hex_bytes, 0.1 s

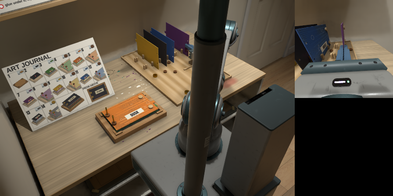R 191 784 1335, -56 0 83, 83 1 56, 1. Base. Camera 863, -4 66 75, 100 5 0

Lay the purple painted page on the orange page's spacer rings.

8257FD7F9800800800FFF800800800
